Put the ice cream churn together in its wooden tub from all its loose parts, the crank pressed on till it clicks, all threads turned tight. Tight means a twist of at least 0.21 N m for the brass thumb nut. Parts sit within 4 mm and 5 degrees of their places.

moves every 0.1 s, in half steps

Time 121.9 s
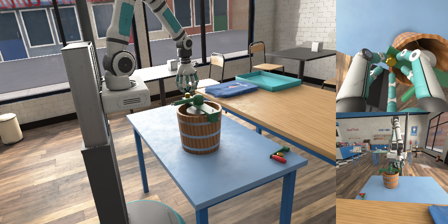C521 R518595575500600500490500400048t500468646i530490646m519526647r482526647l470490646e462458535

R555458448499508504500r496505500
R575482431498510506500m502503500
R584494423498512506500
R586498421499510504500
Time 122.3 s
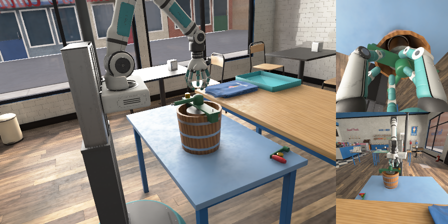C521 R533589562496600499483499401059t500462646i536488646m522531647r478530647l464488647e466458531

R584504421498508506500
R584510421498506506500
R584518423498504506500
R582524422500502506500
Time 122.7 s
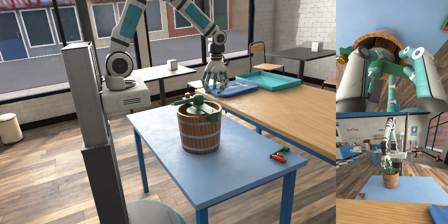C521 R552592545491600499478497402060t500462646i536488646m522531647r478531647l464488647e481464529

R579532424500502506500
R579536425500500506500
R578540427503498505500
R578542427503498503500
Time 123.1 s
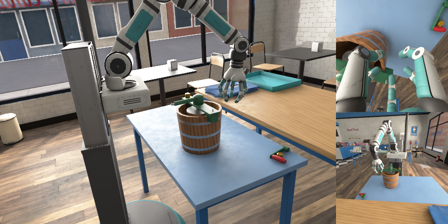C521 R570600529485599501478498402060t500462646i536488646m522531647r478531647l464488647e498475523

R576542427504498501500
R576540427502496501500
R576540427502494499500
R578540427503494497500
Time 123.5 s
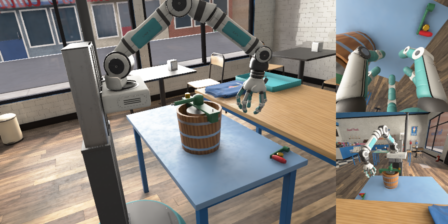C521 R587609513484599503481500402060t500462646i536488646m522531647r478531647l464488647e512491516

R576540427504494495500
R576540429502492492500
R575540431503492490500
R575540431502492488500
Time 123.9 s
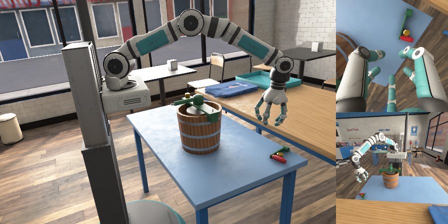C521 R604618498487599505487503401060t500462646i536488646m522531647r478531647l464488647e522510508

R569538435500492487500
R560532445500492487500
R544522459500492487500
R529514473499494489500
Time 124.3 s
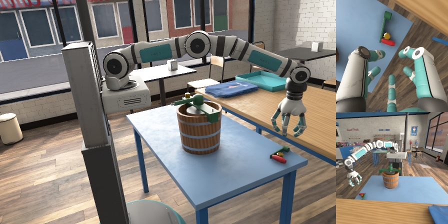C521 R618626485495600505493504400060t500462646i536488646m522531647r478531647l464488647e526529502

R515504486
R503500497
hold
hold
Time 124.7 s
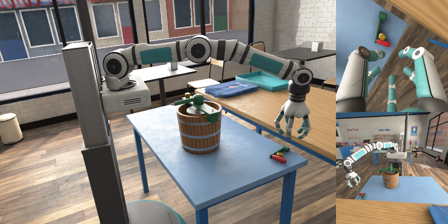C521 R620627483497600504494504400060t500462646i536488646m522531647r478531647l464488647e527532501

hold
hold
R497498503
hold
hold
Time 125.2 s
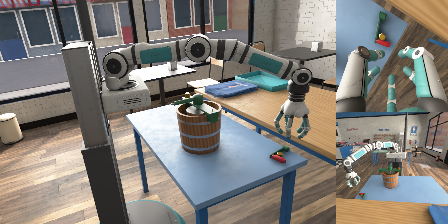C521 R620627484497600504494504400060t500462646i536488646m522531647r478531647l464488647e527532501

hold
R498500501
R498510501e502518501
R498526501e499532502
R496540501e500546500
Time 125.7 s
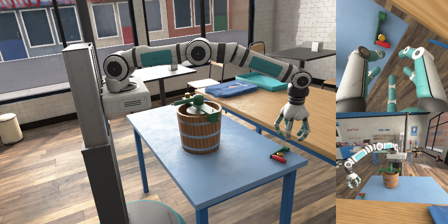C521 R620632484497600504494504400060t500462646i536488646m522531647r478531647l464488647e527535501

R498548501e502554501
R498544499e502550501
R498534499e500540500
R496526499e500534500
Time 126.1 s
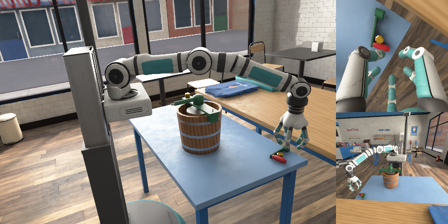C521 R620641484497600504494504400060t500462646i536488646m522531647r478531647l464488647e527544501

R496532501e500540500
R498544501e500550500
R499538502e500546500
R498534501e500540500
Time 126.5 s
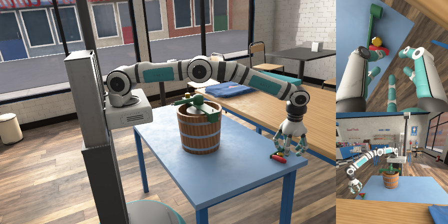C521 R620649484498600504494504400060t500462646i536488646m522531647r478531647l464488647e527553501

R496534499e500542500
R498534499e500544500
R498526499e500536500
R498516501e499524502
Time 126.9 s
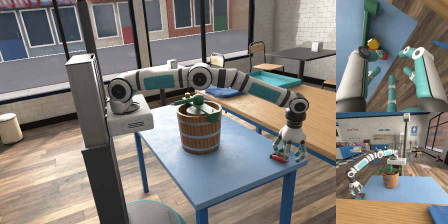C521 R620657484497600504494504400060t500462646i536488646m522531647r478531647l464488647e527561501

Re499514502
hold
hold
hold
hold
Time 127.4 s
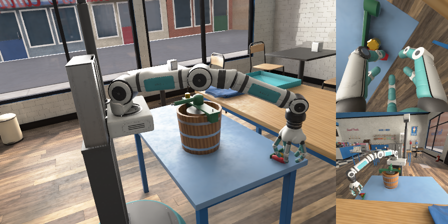C521 R620657484497600504494504400060t500462646i536488646m522531647r478531647l464488647e527562501

R498510499
R499522498
R499528498
R499524498
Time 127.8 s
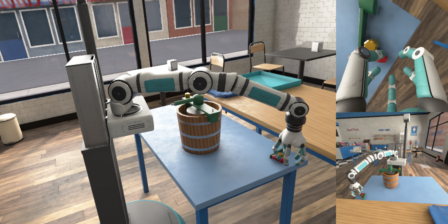C521 R620661483497600504494504400060t500462646i536488646m522531647r478531647l464488647e527566501

R498522499
R498518501t500501500i499500500m499498500r501499500l502500500
R497510503t500505500i495501500m497495500r503496500l505501500
R496502505t500508500i492502500
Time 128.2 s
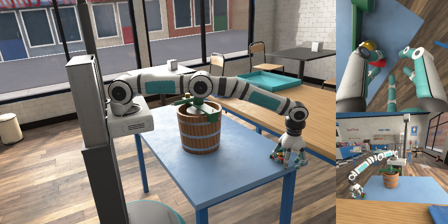C521 R620665483497600504494504400057t500463646i535489646m521529647r478530647l465488647e527569501

R494498505t500504500i496501500m497495500r503496500l505502500
Rt500504500i495502500m497495500r503496500l505502500
R496498501t500504500i496502500r503496500l505502500
R498498501t500507497i491503496m494492496r506492496l510503496
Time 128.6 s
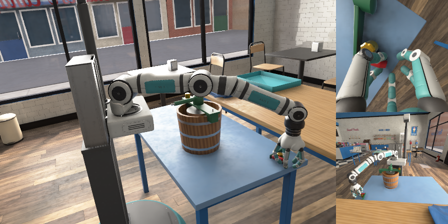C521 R620665484497600504494504400045t500469647i529491647m518524647r482525647l470491647e527568501

Rt500520491i475508487m484479486r516479487l527508486
Rt500528485i465511477m478471476r521471477l537510476
Rt500521489i476508485m485480484r515480485l531505482
Rt500514494i492503497m495493497r505493497l521495491
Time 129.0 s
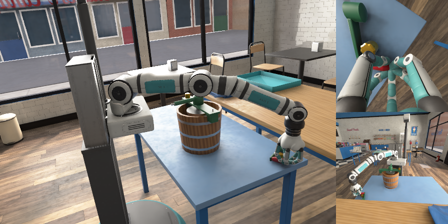C521 R620665484497600504494504400005t500482641i505494635m505505635r495506635l483505640e527568501

Rt500505498i503504503m499501503r500501503l511492497
Rt500501500i507502505m501505505r497505505l506491500
Rt500496502i514500507m504510506r493510506l498489503
R496496501497500497500t500496502i513499506m504509505r492510506
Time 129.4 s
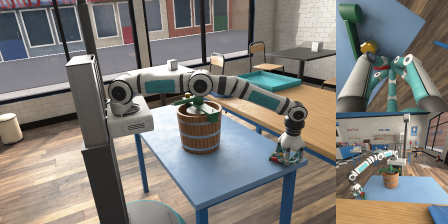C521 R620665484497600504494504400014t500480643i510495640m508510641r494510640l482503641e527568501

R493492502493500494500t500497502i510498505l497490503
R491488503491500489500t500499501i506499503m503504503r496504503l497493503
R489484503486502483500t500498501i505499502m503505502r497503502l497494502
R484478506481502480500i504499501m503504501r498503501l497496501
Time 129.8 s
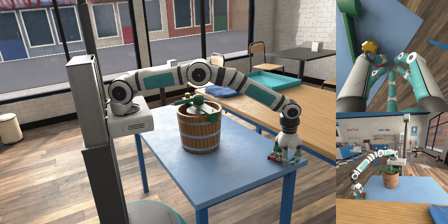C521 R619663484506600497493498400029t500476646i521493645m512517645r487518645l478495645e526554503

R480476511480498477500i504499501m503504501r498503501
R482476518480492475500t500498501i504498502m503504502r497504502l496498502
R485480521482486478500t500498500i504499501m502503501r498503501
R490486526487478481500t500498500
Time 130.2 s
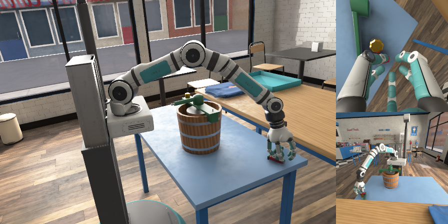C521 R616658487523596484497484401037t500473646i525492646m516521646r484522646l475492646e521536508

R494490527491472487500m501501500l499500500
R498492527494470492500
R500496527497468497500
R500498527500466500500
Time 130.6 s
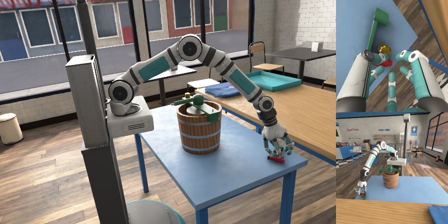C521 R616657493533593486518479404039t500472646i527492646m516522646r484522646l474492647e519531511

R501498525502466501500
R501498525500468500500
R498498527500468500500
R498498529500466500500
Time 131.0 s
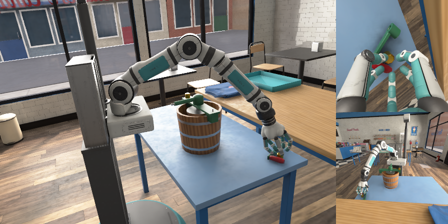C521 R616657499536593494542479412039t500472646i527492646m516522646r484522646l474492646e518530511

R496498528502466499500
R496498528502466499500
R494498527500466500500
R492498527500466500500
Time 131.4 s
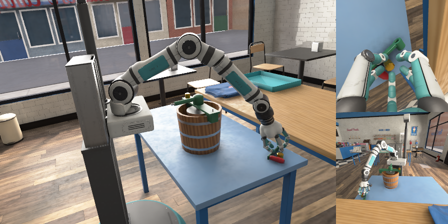C521 R616657506536593504563479425039t500472646i527492646m516522646r484522646l474492646e518530511

R492498527500466500500
R490498526500466500500
R489498528501466498500
R488496528501468496500
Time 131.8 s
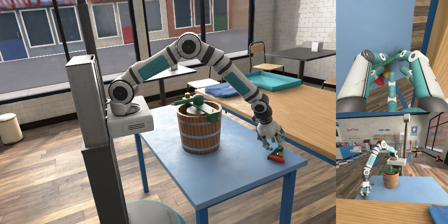C521 R614657512534593513580478443039t500472646i527492646m516522646r484522646l474492646e518529512

R484494525504468495500
R484492520505470491500
R482492518508472488500
R483490514510474486500
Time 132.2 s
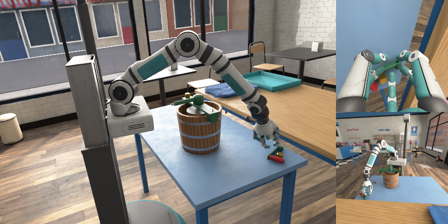C521 R611656518536590524589475461039t500472646i527492646m516522646r484522646l474492646e516527511

R482490511510478486500
R483490507511482483500
R482488503514484481500
R484488499516488482500
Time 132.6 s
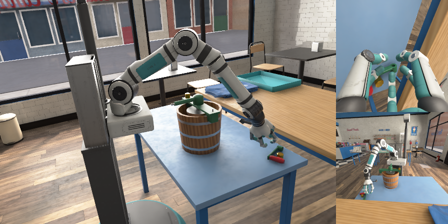C521 R607654520542583537590467472039t500472646i527492646m516522646r484522646l474492646e515525507

R486490498515492484500
R490494497513496485500
R492494498510498488500
hold
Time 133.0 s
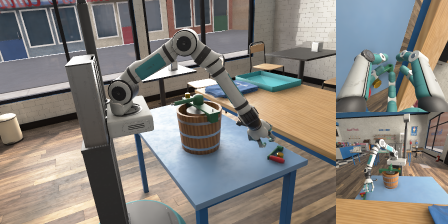C521 R605652520549574547587460471039t500472646i527492646m516522646r484522646l474492646e514525504

hold
hold
R509498498496496505500t500498500i502499500m501502500r499502500l498499500
R520500496490490512500
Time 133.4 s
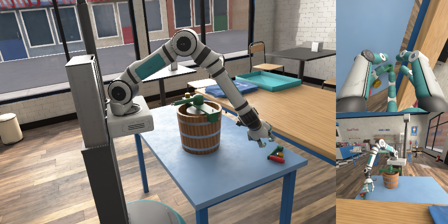C521 R606652519548574547588461473040t500472646i527492646m517523646r484523646l473491646e514525504

R529502494482488518500
R533500493475490520500r499501500
R536500492467492519500
R535500494462494516500
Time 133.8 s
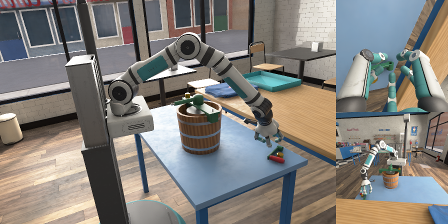C521 R613653518533587536594470486043t500470646i529491646m517524646r483524646l472491647e517530507

R533502493461498511500
R531500495462502508500
R526506495467502505500
R520516497479502502500
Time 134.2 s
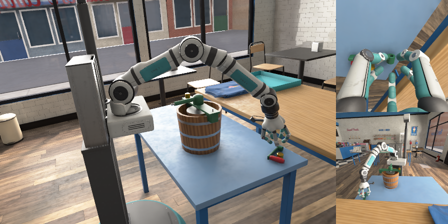C521 R620654516527596511596474494044t500470646i529491646m517524647r482524646l472491647e521534514

R509518498490502499500
hold
hold
hold
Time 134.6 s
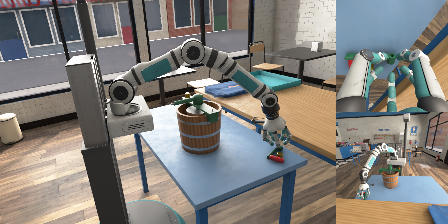C521 R621657516527596507596473495044t500470646i529491646m517524647r482524646l472491647e522537516

hold
hold
hold
R499498498
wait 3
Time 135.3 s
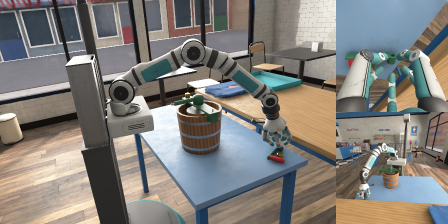C521 R622657516527596507596473495044t500470646i529491646m517524647r482524646l472491647e522537516

R504514501
R508528502
R508534502
R508526502t500501500i499500500m499499500r501499500l501501500
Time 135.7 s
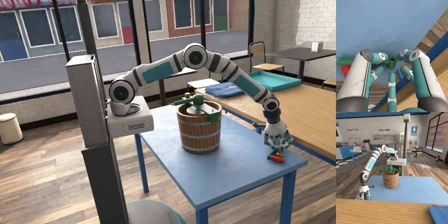C521 R623663516527596507596473495044t500470646i529491646m517524647r482524646l472491647e524541516

R504516501t500504500i496501500m497496500r503496500l505502500
Rt500508500i492502500m495493500r505493500l508503500
R498500499t500510500i490503500m494491500r506491500l510503500
R498502499t500511500i489504500m494491500r506491500l510503500
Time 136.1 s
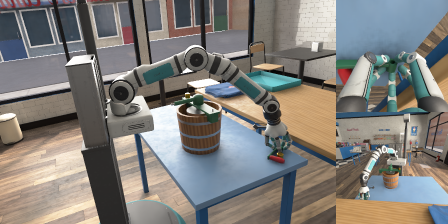C521 R624664516527596507596473495029t500478647i521493647m513517647r486519647l479493647e524544516

Rt500503498i495502497m497495497r504495497l506502497
R498502499t500508494i489504492m492490491r509486490l513504491
Rt500514490i483506486m487484485r514479482l520506485
Ri483506488
